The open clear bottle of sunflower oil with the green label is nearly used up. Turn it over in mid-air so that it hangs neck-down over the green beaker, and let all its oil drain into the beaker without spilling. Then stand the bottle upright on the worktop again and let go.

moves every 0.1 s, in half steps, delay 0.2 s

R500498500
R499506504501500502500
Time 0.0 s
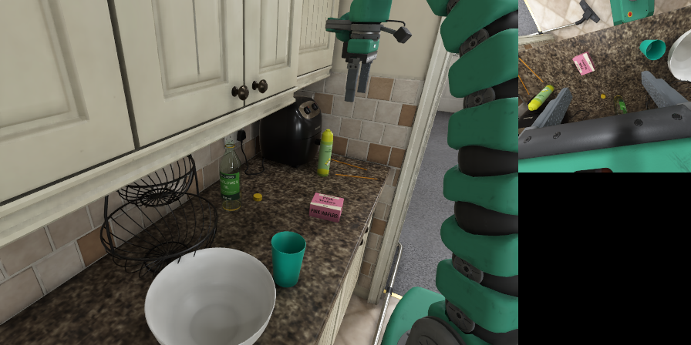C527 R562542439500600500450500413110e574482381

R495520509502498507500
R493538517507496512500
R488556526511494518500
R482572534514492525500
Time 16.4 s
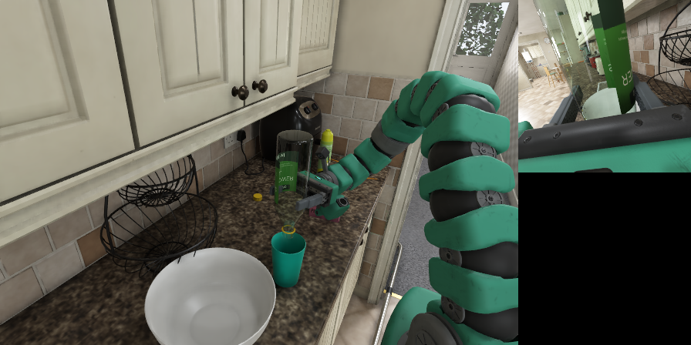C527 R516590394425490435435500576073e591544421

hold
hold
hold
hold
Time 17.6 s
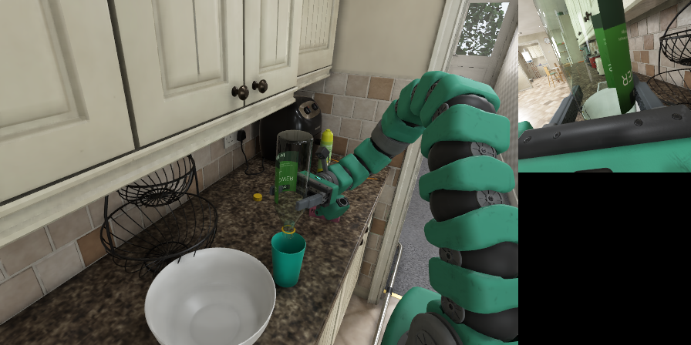C527 R516590394425490435435500576073e591544421

hold
hold
hold
hold
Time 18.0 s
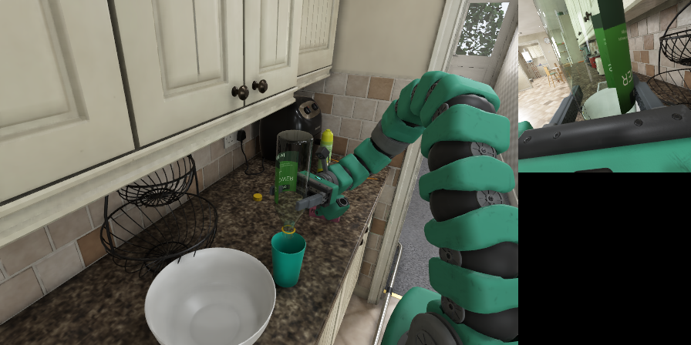C527 R516590394425490435435500576073e591544421

hold
hold
hold
hold
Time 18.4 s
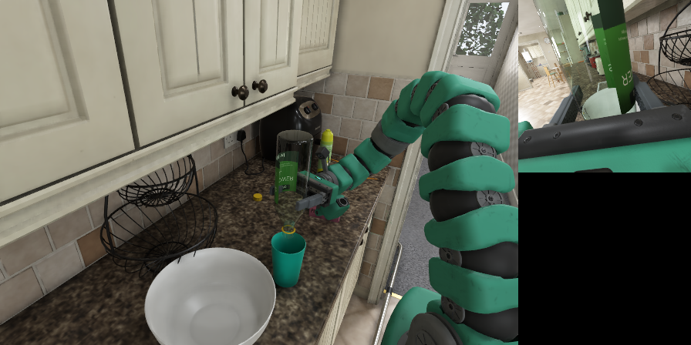C527 R516590394425490435435500576073e591544421

hold
hold
hold
hold
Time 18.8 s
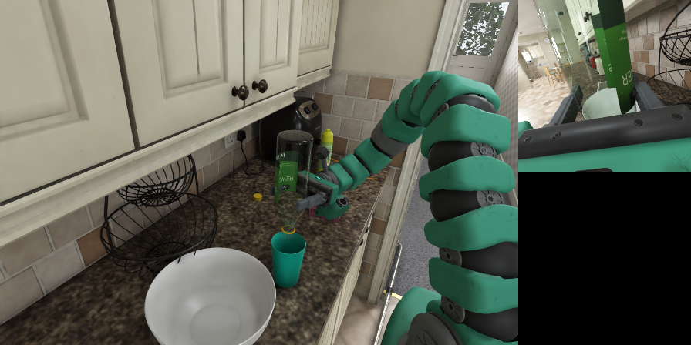C527 R516590394425490435435500576073e591544421

hold
hold
hold
hold
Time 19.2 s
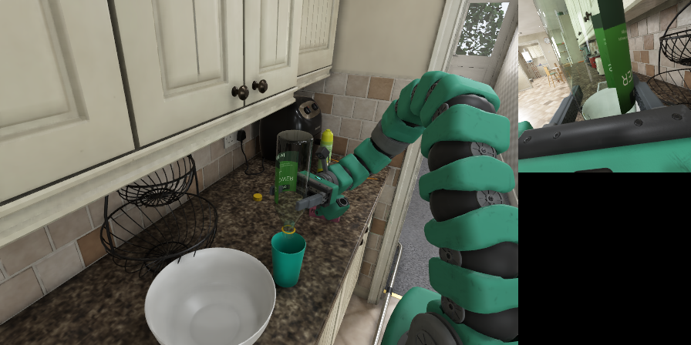C527 R516590394425490435435500576073e591544421

hold
hold
hold
hold
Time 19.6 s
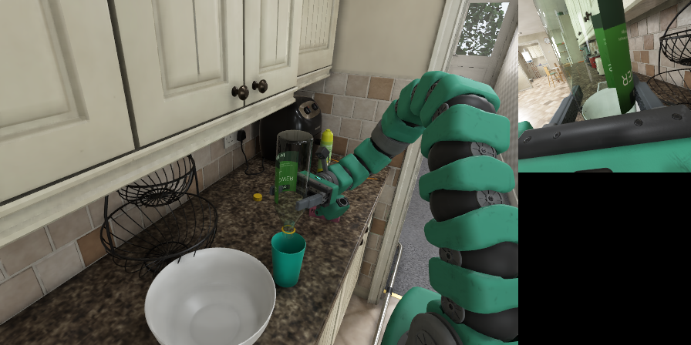C527 R516590394425490435435500576073e591544421

hold
hold
hold
hold
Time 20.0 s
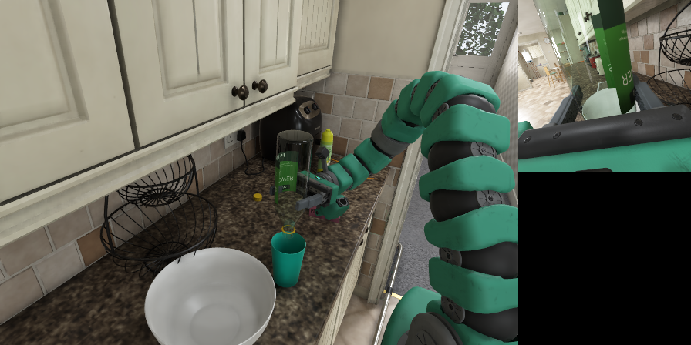C527 R516590394425490435435500576073e591544421

hold
hold
hold
hold
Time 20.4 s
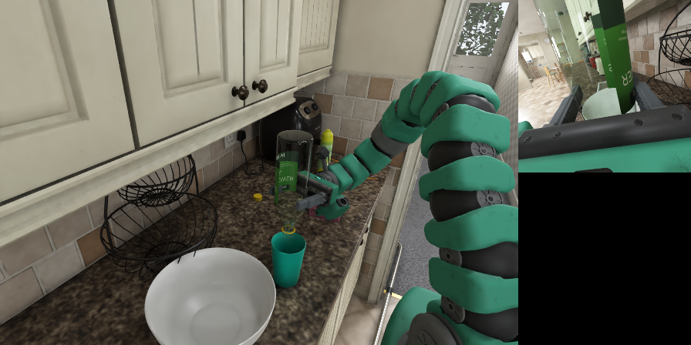C527 R516590394425490435435500576073e591544421

hold
hold
hold
R506498493505500506500
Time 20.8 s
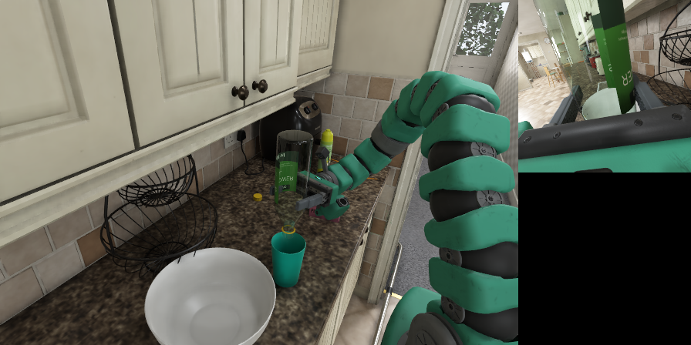C527 R516590394425490435435500576073e591544421

R512500487512500510500
R519500478520500516500
R525502472527500522500
R531504465531500528500
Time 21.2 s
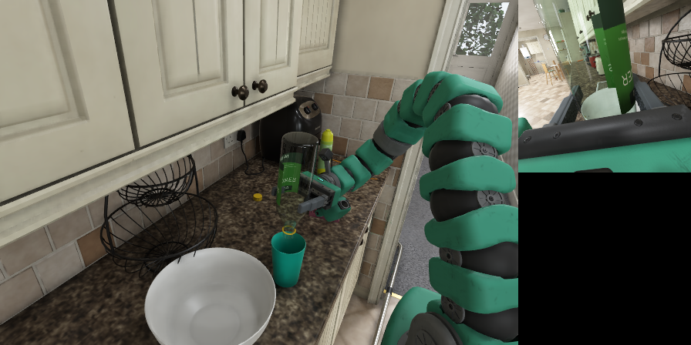C527 R518590393425490434435492575073e592545420

R535508460537502532500
R535512458540504533500
R535516458542504533500
R531520457542504533500
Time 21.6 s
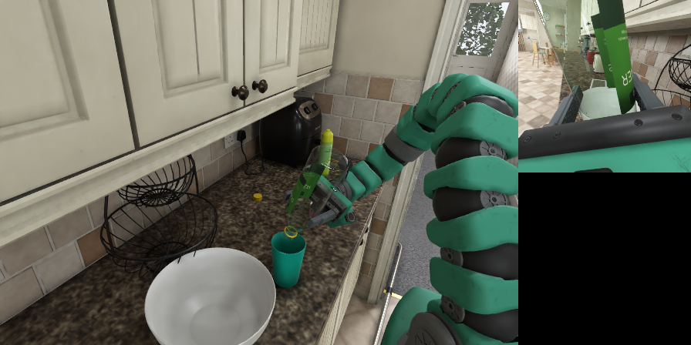C527 R524592385426490433441461571073e600547417

R529522458543506531500
R523526463542506529500
R521528464541506531500
R515534469543508529500
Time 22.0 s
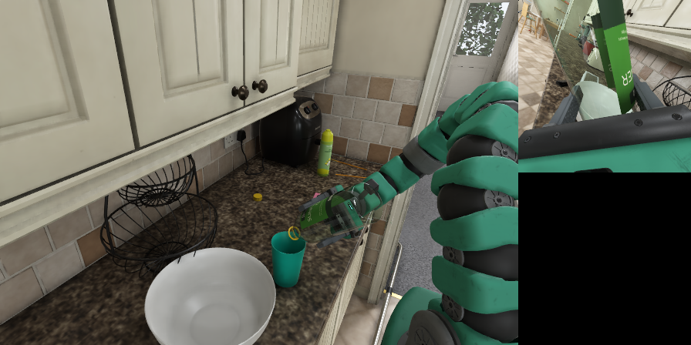C527 R530597376426493434458428555073e612552411

R510532472543510529500
R505530476544512528500
R501524482544512528500
R498512487545514524500
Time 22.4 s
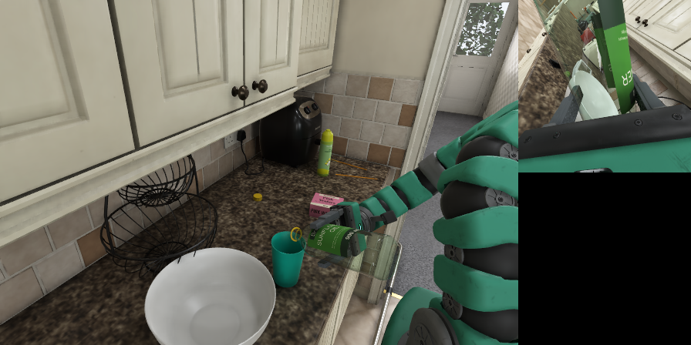C527 R533604369423495437480407531073e623561405

R493496496545514524500
R495476515543514523500
R503460540542514521500
R510446565538514520500
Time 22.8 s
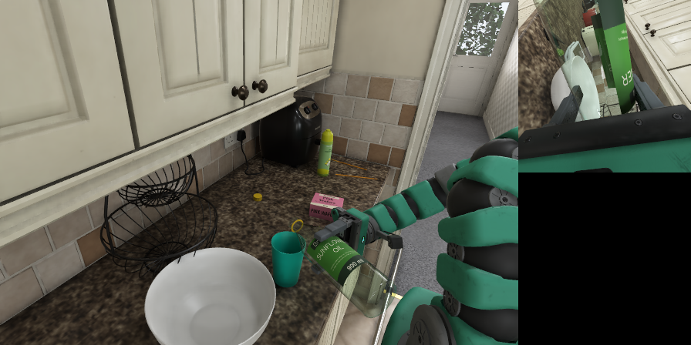C527 R532605367418500443500400500073e631568396

R516438588534514518500
R516438601531512515500
R513444610529514515500
R507452617529514515500
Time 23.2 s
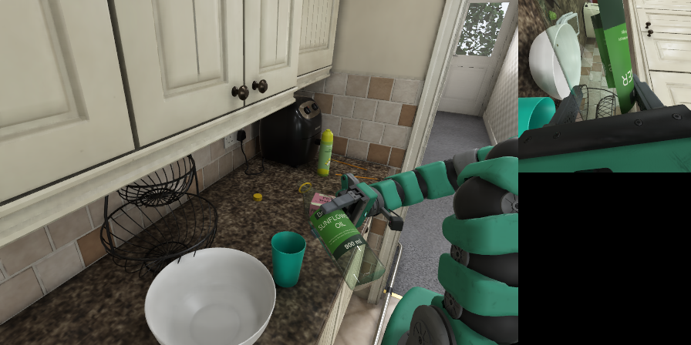C527 R534594383413505452511405471073e636560388

R502464620529514515500
R493476621530514513500
R487488623532516512500
R476502624535518510500
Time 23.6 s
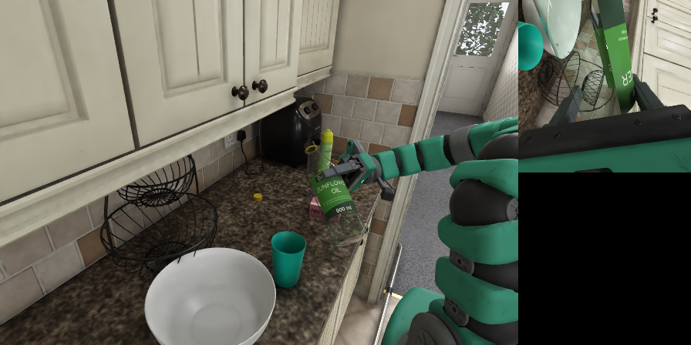C527 R536585407408507461516416449073e632550393

R466518623535520510500
R455532618535520508500
R444540611536520506500
R435544602536520504500e430500575
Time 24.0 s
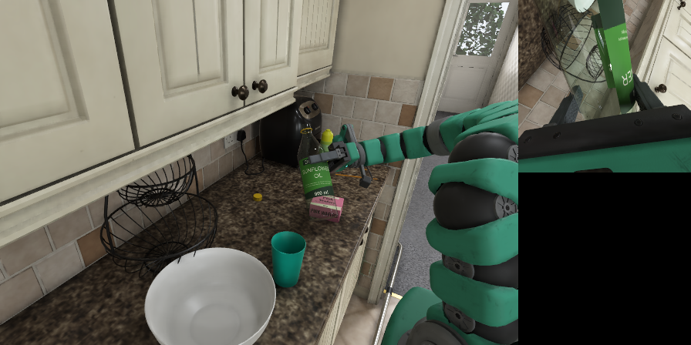C527 R531587433404508473515433427073e622550405

R426548597536520504500e425502572
R418554595537522503500e417518561
R409548588535522500500e415532542
R410536578534522499500e414536525
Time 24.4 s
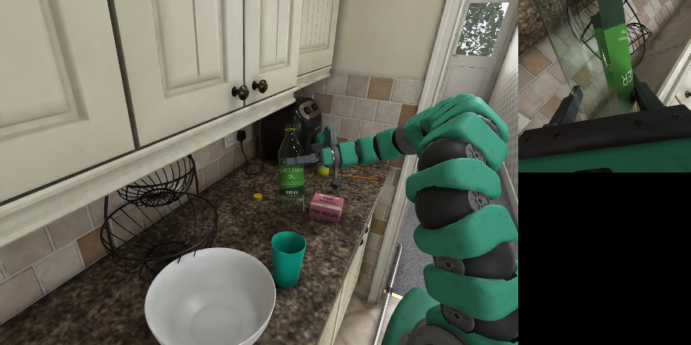C527 R517596454401509486508455411073e607552419

R405532576532520499500e406532522
R394528569530520498500e400526522
R395526565528520498500e395528515
R396520557526518497500e394530506
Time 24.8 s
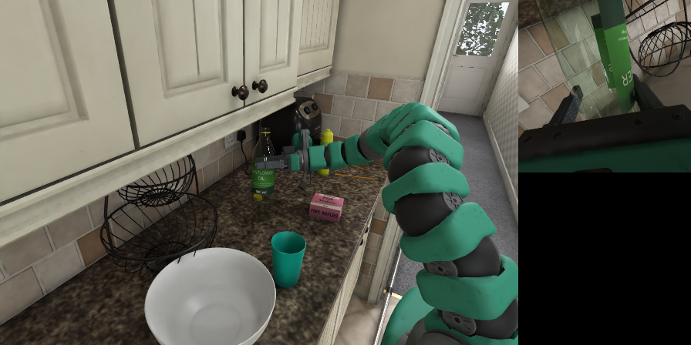C527 R497604471401510501497478402073e587559427

R400524550524516497500e396534499
R422528538518514497500
R448532522511512499500
R474536509
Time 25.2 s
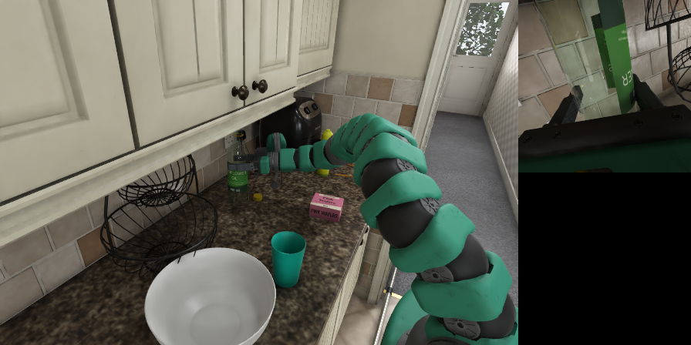C527 R477609483401511513487497401073e565566430

R489532503502502501500
R498524501
R500518500
R501514498
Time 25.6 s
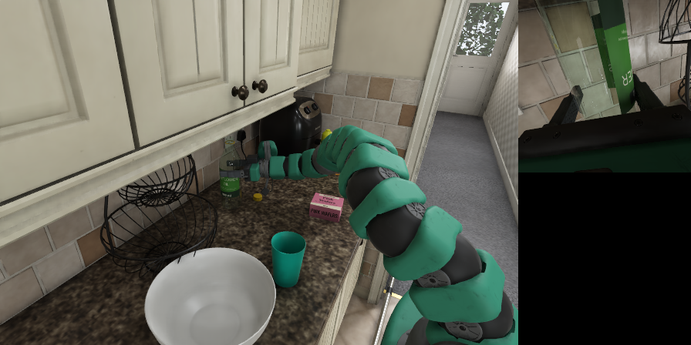C527 R472616485402510517483500401073e556573429

R501508498
hold
R501500498
hold
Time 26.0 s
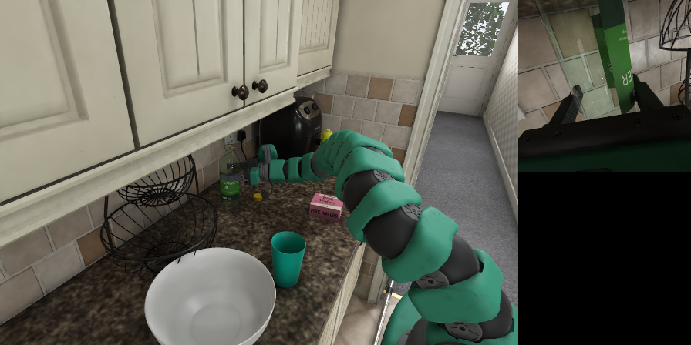C527 R471619485402510517483500401073e555576429

hold
hold
R500498500
hold
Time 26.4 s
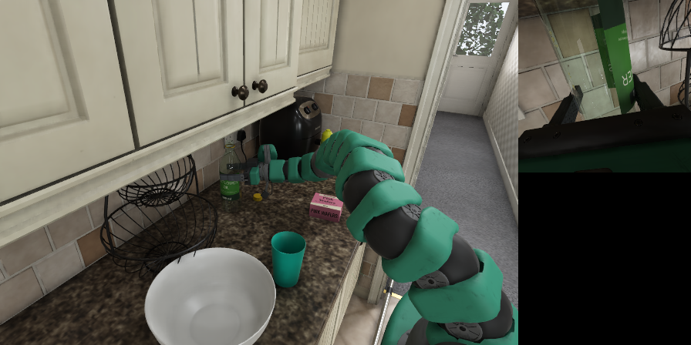C527 R471619485402510517483500401073e555576429

hold
hold
R502498499500500500537
hold
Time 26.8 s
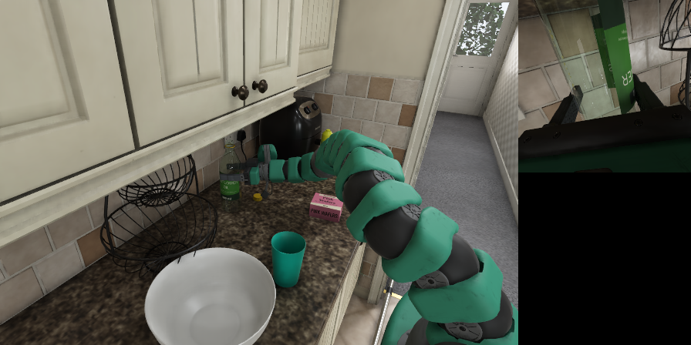C527 R471619485402511517483500401073e555576429

hold
hold
R504496499
R516496496e523488507
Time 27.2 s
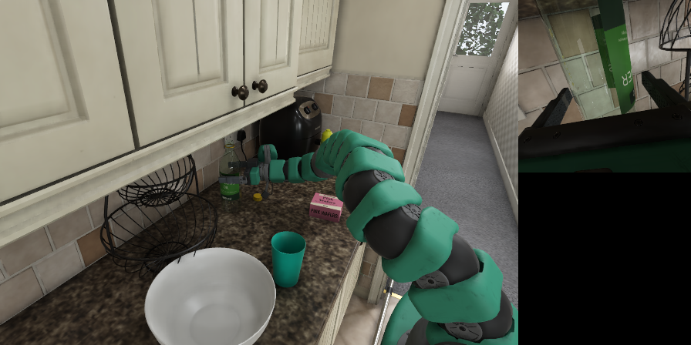C527 R472619485402511517483500401110e555576429

R533494493501500496500e541474510
R557490490500500492500
R569486485497500489500
R579482488496500484500
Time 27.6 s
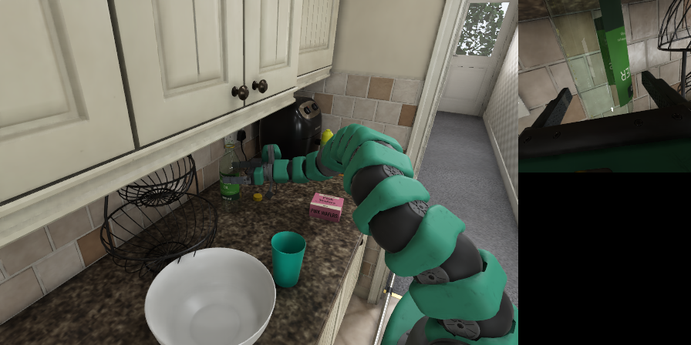C527 R476619484402512517483501402110e559573430

R583482487496498480500
R580478484495496476500
R577478487495498474500
R565478490497498476500
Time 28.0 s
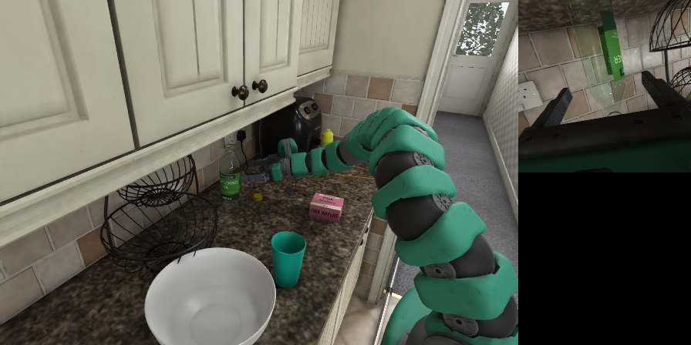C527 R492616481405524517482500402110e575563428

R551482490496498478500
R535486496497498482500
R521488498497500489500
R511492499
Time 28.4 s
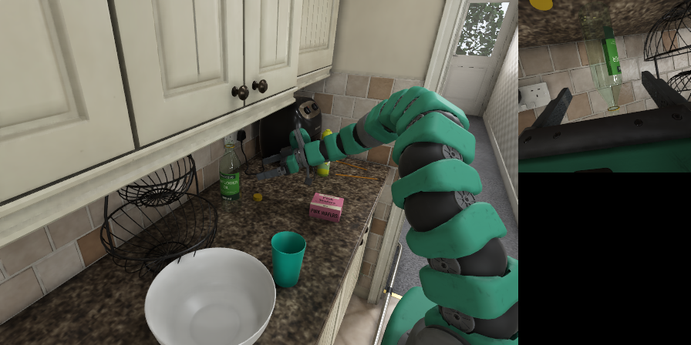C527 R505613479410540516482500402110e584550426

hold
hold
hold
hold
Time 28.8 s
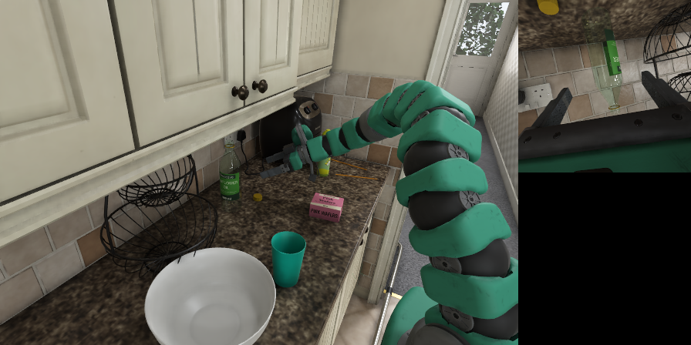C527 R507612479411543516482500402110e585546425

hold
hold
hold
hold
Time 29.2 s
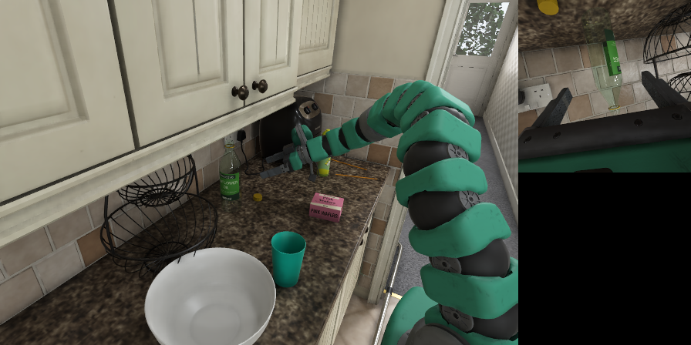C527 R507612479411544516483500402110e585546425

hold
hold
hold
hold
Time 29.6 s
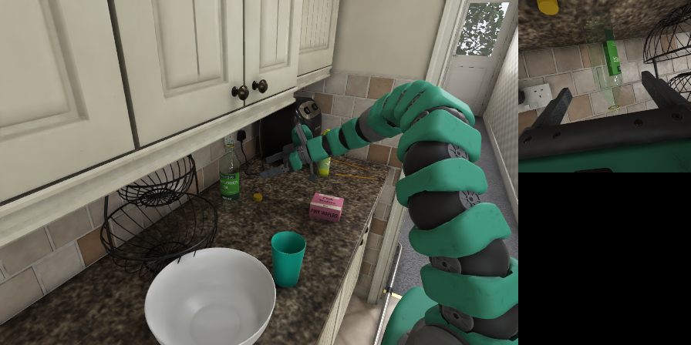C527 R507612479411544516483500402110e585546425

hold
hold
hold
hold
